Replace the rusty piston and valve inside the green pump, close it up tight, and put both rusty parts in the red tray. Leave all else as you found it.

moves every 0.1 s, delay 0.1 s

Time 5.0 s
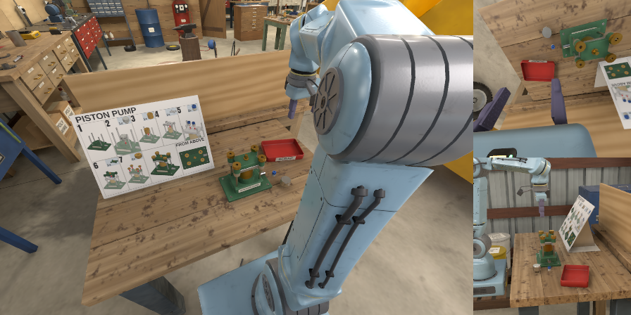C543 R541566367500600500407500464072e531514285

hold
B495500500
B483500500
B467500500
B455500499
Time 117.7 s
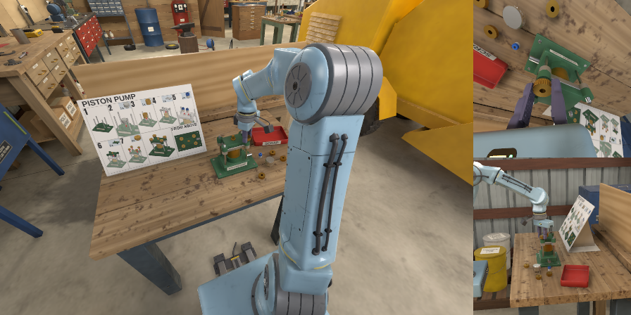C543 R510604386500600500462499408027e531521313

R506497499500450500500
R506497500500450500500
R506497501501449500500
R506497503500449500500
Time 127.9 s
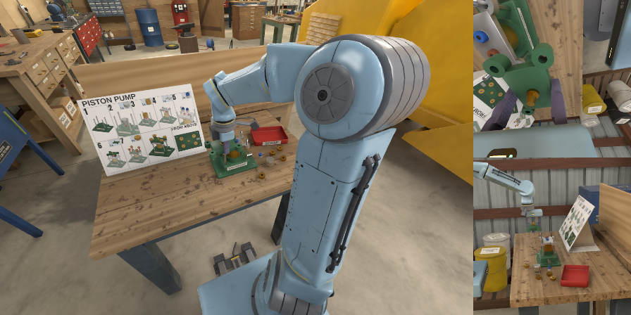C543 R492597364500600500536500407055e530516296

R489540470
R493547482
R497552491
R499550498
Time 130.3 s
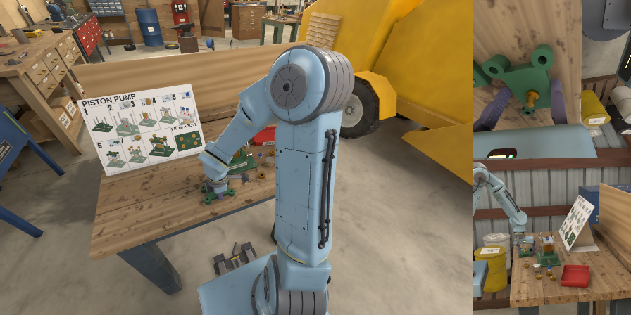C543 R485638347500600500536500407070e526523316

R500469498
R500456499
R500450499
R501449501500500500460
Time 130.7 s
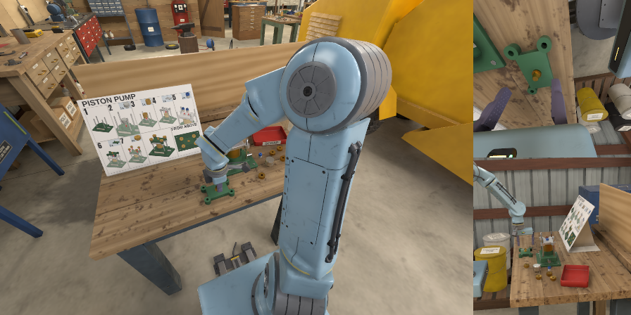C543 R485625346500600500536500407070e528518304

R503450508500500500460
R506456517499500500460
R511467532499500500468
R515479543e514505528
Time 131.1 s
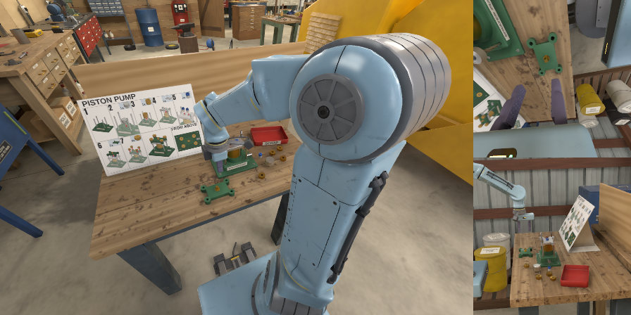C543 R486604350500600500536500407045e527515289

R518486550
R519489551
R518491550
R518492550
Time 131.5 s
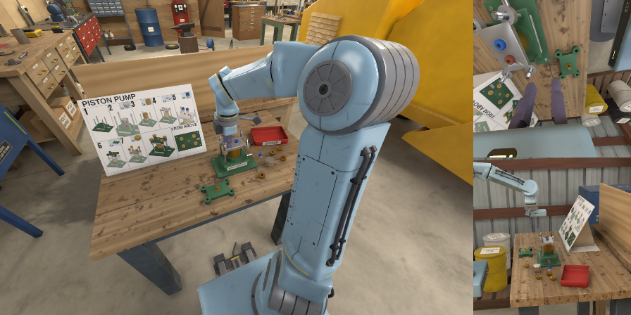C543 R495595373500600500536500407026e533518303

R514498541
R511506532
R507513518
R503516507
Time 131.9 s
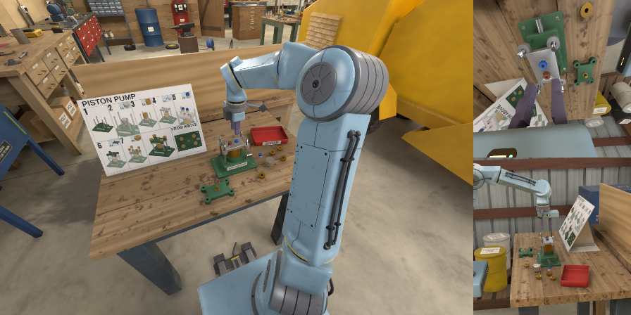C543 R501596389500600500536500407026e538524318

R500513502
R500507500
R500503500
hold
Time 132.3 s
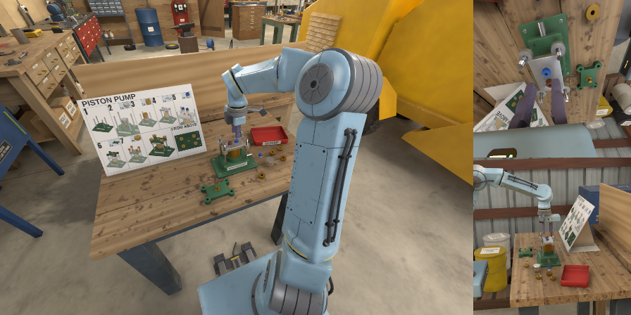C543 R502601390500600500536500407026e538525321

hold
hold
R495500497
R489501495
R485504494
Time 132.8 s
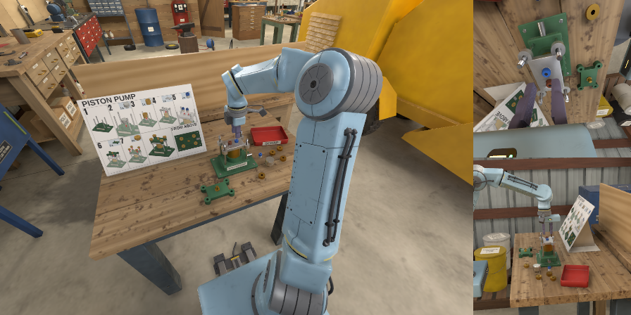C543 R501601389500600500536500407026e538525321

R487507494
R492513496
R497517499
R500516502
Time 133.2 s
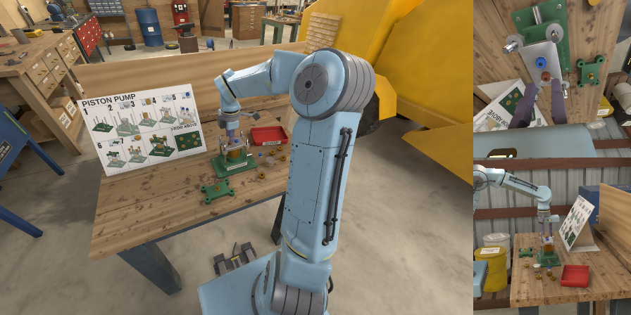C543 R496603387500600500536500407026e536525321

R499509503
R499504502
hold
hold
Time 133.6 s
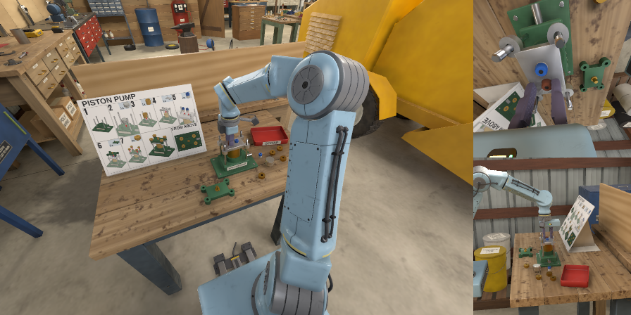C543 R495609388500600500536500407026e536527324

R500500500500500500482
hold
hold
hold
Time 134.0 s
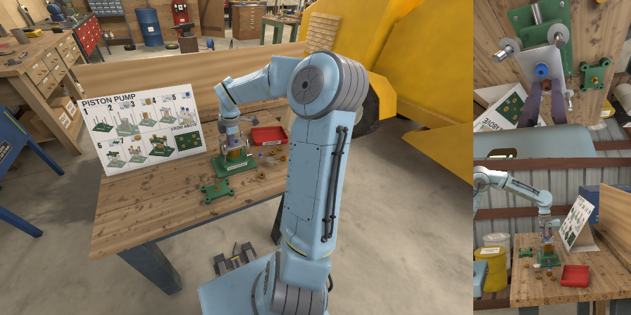C543 R495609388500600500536500407015e536527324

hold
hold
hold
hold
R500491500
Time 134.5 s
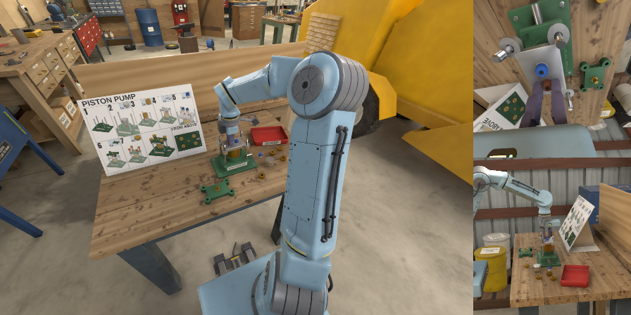C543 R495609388500600500536500407015e536527324

R500481500
R500466500
R502457502
R507463508
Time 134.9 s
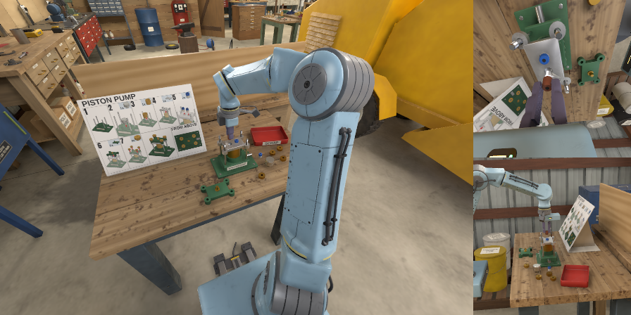C543 R495598388500600500536500407015e536525321

R514478516e507503506
R523498527
R529514535
R531522538
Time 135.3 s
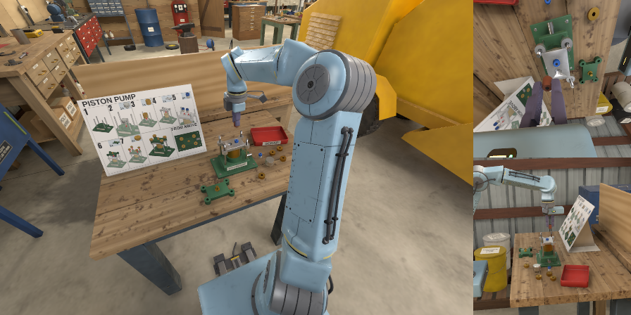C543 R501591395500600500536500407015e538526323

R532524538
R532524538
R532524539
R532524538
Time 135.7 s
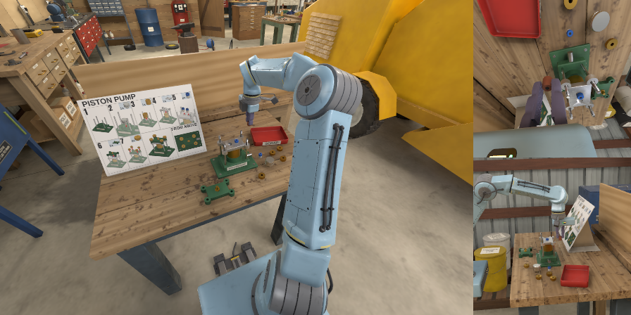C543 R517602413500600499536499407015e543535335

R531524538
R529524536
R526522531
R517520520
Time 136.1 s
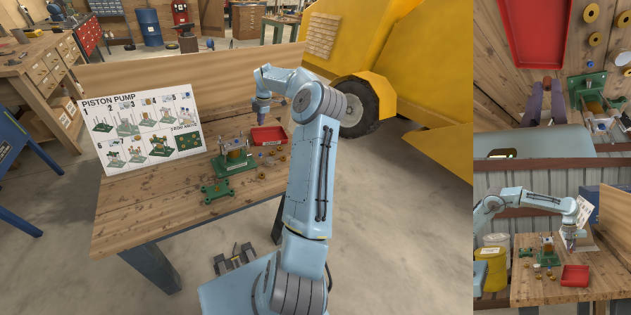C543 R531613429500600499536499407015e547548348

R508518509
R502512503
R501506501
R500502499
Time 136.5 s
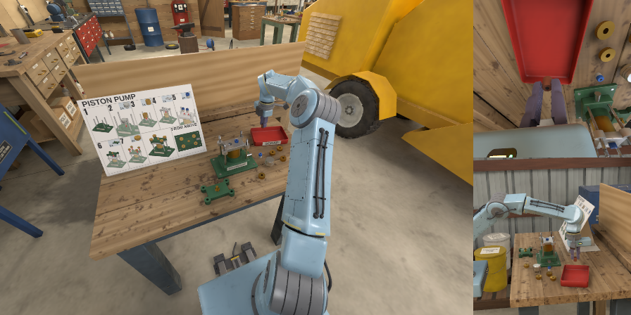C543 R534619433500600500536500407015e549555353

hold
hold
hold
R502507500
R504516499e509506502
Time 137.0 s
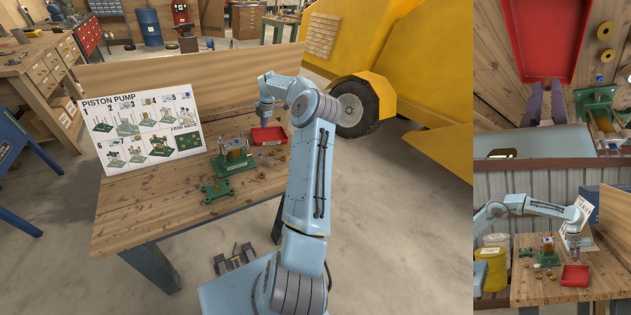C543 R535620433500600500536500407015e549555353

R504527499e510509504
R503532500
R501527500
R500518500
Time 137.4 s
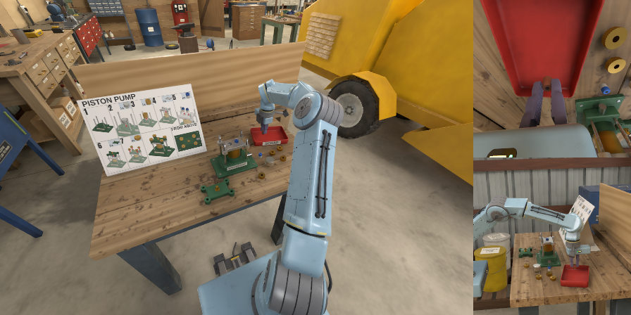C543 R536630432500600500536500407015e552558355

R500511500
R500509500
hold
hold
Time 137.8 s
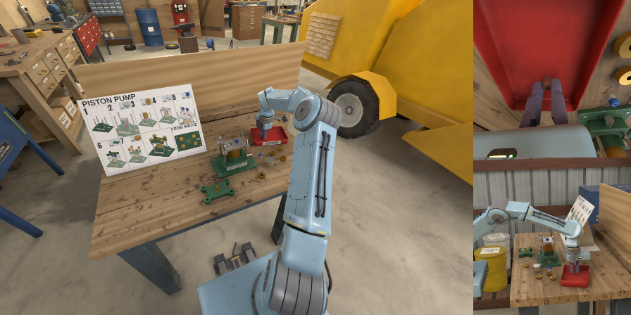C543 R536636432500600500536500407015e553560356

R500502500500500500511
hold
hold
R500500500
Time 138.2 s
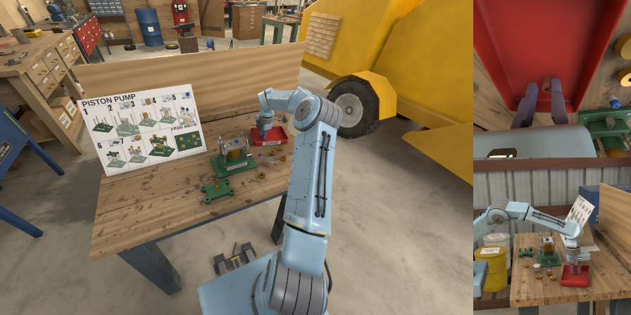C543 R536636432500600500536500407023e553560356

R500499500
R500493499
R501485498
R501471498
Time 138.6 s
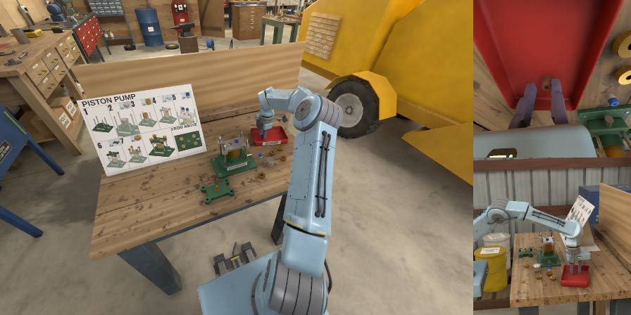C543 R536634432500600500536500407026e553559356

R500460498500500500540
R495454493500499500540
R490457486500500500540
R482466475500500500531
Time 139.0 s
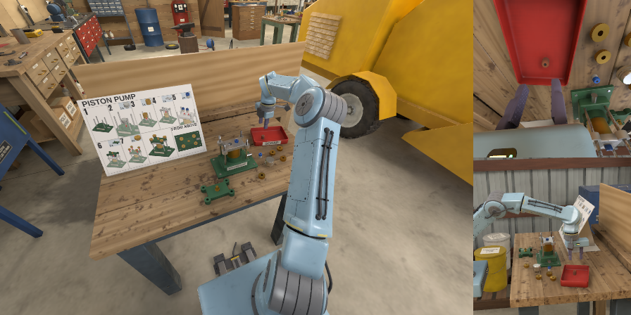C543 R535617430500600500537500407046e551553351

R475475466
R472481462e496472471
R472485461
R472486460
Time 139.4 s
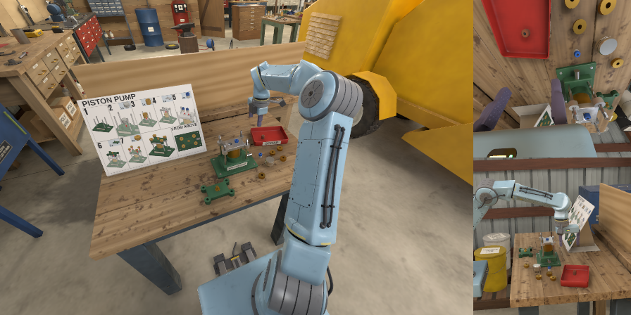C543 R524606415500600501537501407070e548540340

R472486460
R472486461
R471486461
R471485461
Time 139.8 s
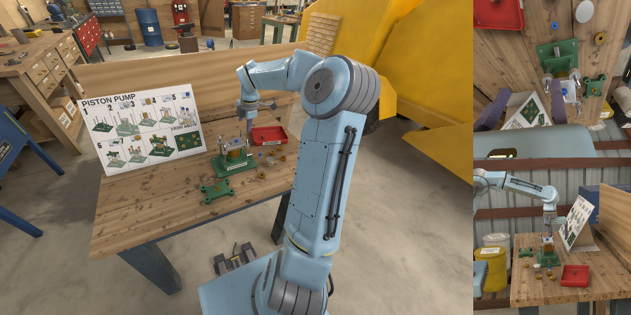C543 R511600398500600500537500407070e543529327

R475487465
R481491474
R489495484
R495500493
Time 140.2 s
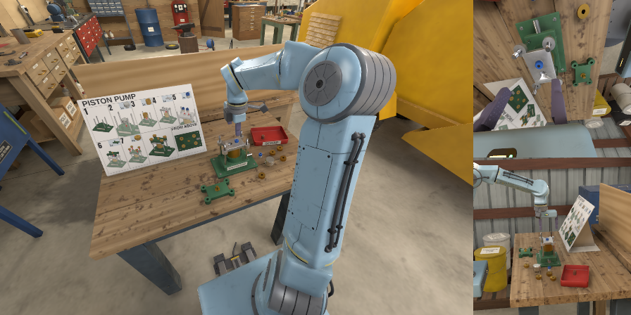C543 R501595385500600501537501407070e538522315

R498502498
hold
hold
hold
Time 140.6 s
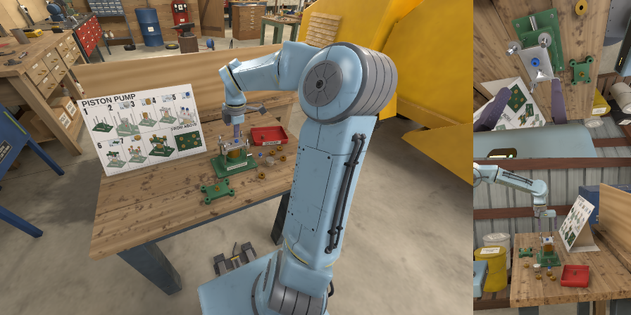C543 R500595384500600500537500407070e537522314

R500506500
R501513500
R501523500
R501530499
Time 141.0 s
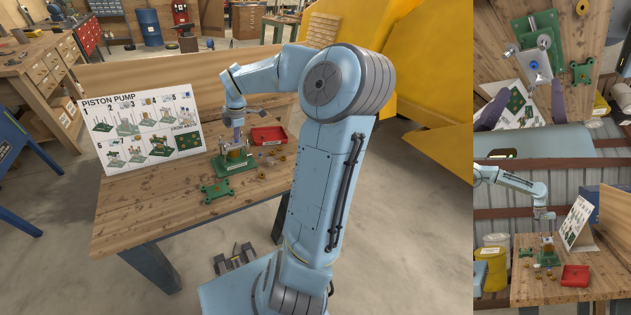C543 R500599384500600500537500407070e538522315

R501531499
R501525500
R500515502
R499508504
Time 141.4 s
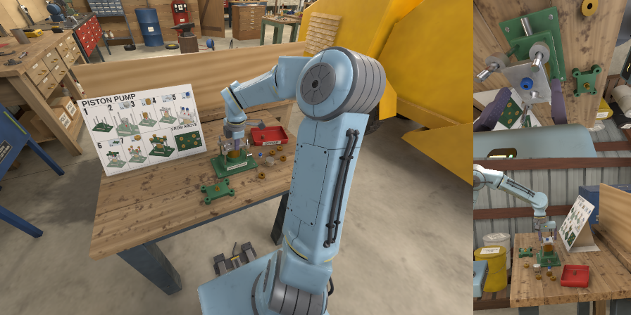C543 R501611384500600500537500407070e538525319

hold
hold
hold
R500500500500500500472
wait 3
